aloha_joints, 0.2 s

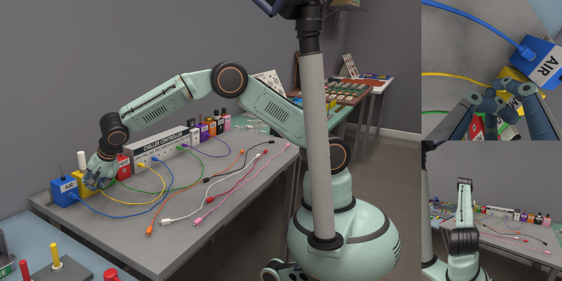R joints -42 39 71 -37 45 63, 558 403 863, 47 0 -88, 88 0 47, 16, tips 0 28 103, 8 4 143, -10 3 144. Torso joints 149. Base. Camera -253 933 1354, 53 -77 -34, -82 -57 1
[-0.730, 0.684, 1.241, -0.648, 0.777, 1.100, 0.11, 0.000, 0.028, 0.103, 0.008, 0.004, 0.143, -0.010, 0.003, 0.144, 0.149, 0.000, 0.000, 0.000]

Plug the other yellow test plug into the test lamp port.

[-0.730, 0.684, 1.241, -0.649, 0.777, 1.100, 0.19, 0.000, 0.028, 0.101, 0.018, 0.010, 0.144, -0.018, 0.008, 0.144, 0.149, 0.000, 0.000, 0.000]
